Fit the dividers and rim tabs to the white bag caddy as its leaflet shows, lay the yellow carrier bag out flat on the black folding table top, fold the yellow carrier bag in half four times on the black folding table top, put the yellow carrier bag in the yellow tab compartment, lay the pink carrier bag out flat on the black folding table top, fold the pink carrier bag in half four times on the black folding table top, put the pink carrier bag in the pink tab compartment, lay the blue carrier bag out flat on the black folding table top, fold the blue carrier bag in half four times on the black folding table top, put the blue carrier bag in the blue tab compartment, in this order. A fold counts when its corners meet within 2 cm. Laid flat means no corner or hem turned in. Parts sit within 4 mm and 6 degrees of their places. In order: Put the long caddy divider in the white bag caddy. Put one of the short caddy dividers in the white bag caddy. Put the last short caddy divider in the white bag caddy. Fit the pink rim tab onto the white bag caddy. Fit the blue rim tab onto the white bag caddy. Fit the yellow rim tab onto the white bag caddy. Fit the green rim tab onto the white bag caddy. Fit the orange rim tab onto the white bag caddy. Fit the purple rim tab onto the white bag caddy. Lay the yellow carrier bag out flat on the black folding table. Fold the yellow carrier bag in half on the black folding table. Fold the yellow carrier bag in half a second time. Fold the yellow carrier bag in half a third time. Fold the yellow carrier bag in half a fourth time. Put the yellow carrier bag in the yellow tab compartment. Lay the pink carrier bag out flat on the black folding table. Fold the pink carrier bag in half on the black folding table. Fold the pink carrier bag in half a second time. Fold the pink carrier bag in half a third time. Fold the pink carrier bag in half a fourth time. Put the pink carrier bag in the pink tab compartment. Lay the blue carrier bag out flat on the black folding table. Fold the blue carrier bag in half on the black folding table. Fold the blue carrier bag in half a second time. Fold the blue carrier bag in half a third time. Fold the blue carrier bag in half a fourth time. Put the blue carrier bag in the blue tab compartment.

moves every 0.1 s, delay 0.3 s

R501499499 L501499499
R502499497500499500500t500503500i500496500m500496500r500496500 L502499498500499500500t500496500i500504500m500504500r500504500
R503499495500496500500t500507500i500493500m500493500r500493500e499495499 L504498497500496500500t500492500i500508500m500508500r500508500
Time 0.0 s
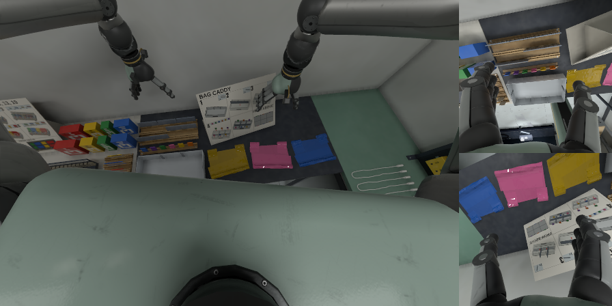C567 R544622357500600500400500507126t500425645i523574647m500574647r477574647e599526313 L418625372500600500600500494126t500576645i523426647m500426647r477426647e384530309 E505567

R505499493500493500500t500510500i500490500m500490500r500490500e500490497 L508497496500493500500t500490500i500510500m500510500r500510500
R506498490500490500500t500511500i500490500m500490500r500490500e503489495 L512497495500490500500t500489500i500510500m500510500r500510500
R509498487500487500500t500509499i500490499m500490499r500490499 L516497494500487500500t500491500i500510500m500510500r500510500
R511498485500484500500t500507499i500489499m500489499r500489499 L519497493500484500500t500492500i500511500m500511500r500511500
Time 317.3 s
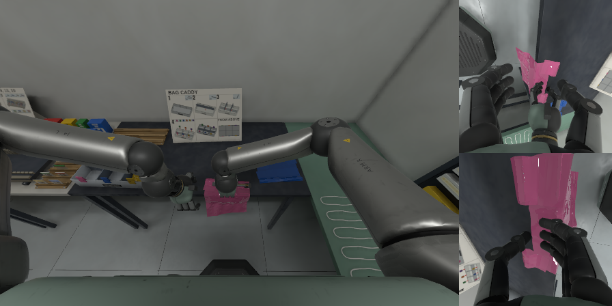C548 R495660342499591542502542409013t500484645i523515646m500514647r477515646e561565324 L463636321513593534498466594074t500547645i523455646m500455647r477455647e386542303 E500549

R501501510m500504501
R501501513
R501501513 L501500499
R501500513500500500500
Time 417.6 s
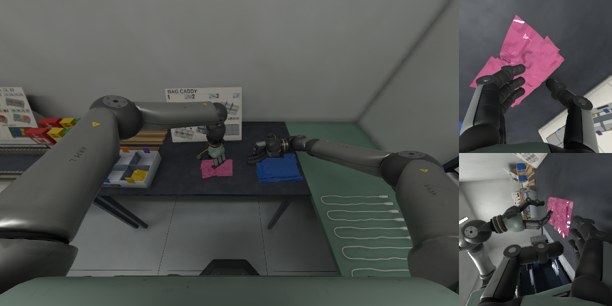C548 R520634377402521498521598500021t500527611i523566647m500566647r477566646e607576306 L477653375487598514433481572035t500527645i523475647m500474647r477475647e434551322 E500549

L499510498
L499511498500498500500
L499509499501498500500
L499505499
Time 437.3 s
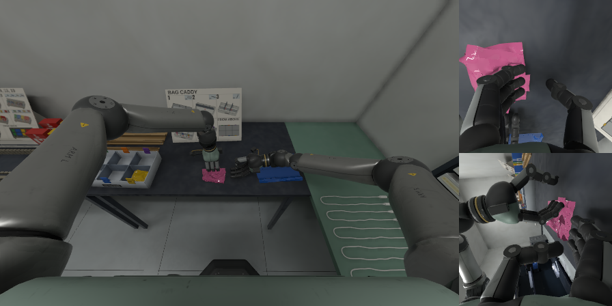C548 R499643361402521498521598501021t500527611i523565647m500566647r477565647e605580305 L477660374504599512493489599035t500527645i523475647m500475646r477474647e426551322 E500549

hold
hold
Li500497500
L499501498
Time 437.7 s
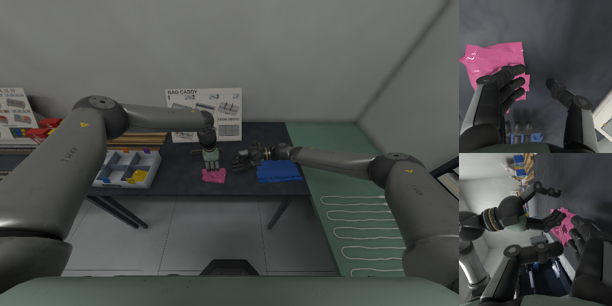C548 R500640368402521498521598500021t500527611i523565647m500566647r477565647e603579307 L477660374504599512493489599035t500527645i523475647m500475646r477474647e426551321 E500549

L499494498
L499485498
L499481499i500500501
R499499499 L499482499i500502500
R498499501 L500487498502500500500
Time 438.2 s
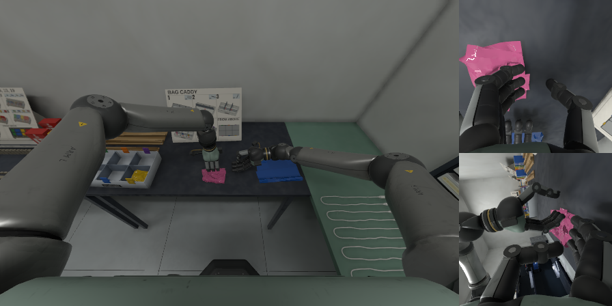C548 R500640368402521498521598500021t500527611i523565647m500566647r477565647e603579307 L477659373504599512493489599035t500527645i523473647m500475646r477474647e426550321 E500549

R495500503 L500490497504501500500
R488500509 L501492494506501500500
R482500514 L502493490509501501500
R479500515 L504495485510501501500
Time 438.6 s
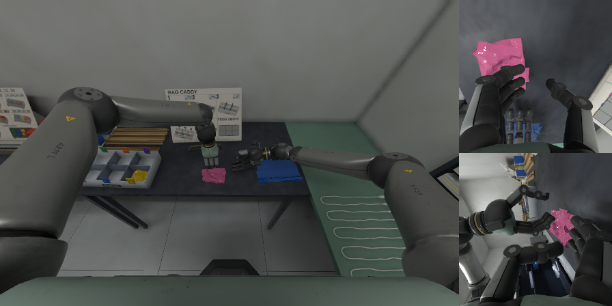C548 R500640368402521498521598500021t500527611i523565647m500566647r477565647e602579307 L477652373504599514493487599035t500527645i523474647m500475646r477474647e423546321 E500549

R479500512 L505495482510501501500
R482502506 L506496479509501501500
R485504501 L508497476509501502500
R489505499 L509498475510501502500
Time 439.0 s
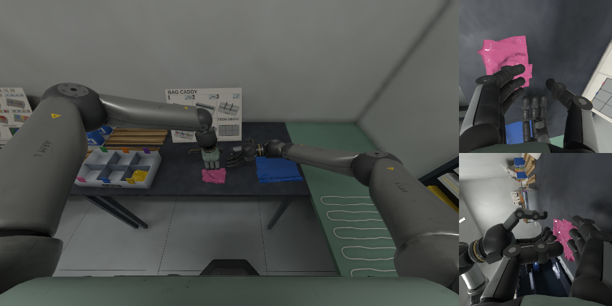C548 R493640373402520498520598500021t500527611i523565647m500566647r477565647e595581311 L478650370503597525495475597035t500527645i523474647m500475646r477474647e419544319 E500549

R492505499 L509499475509501501500e509498502
R495506499 L505499483505501501500e507497501
R497507499 Le504501501
R499508499 L499500499500500500500
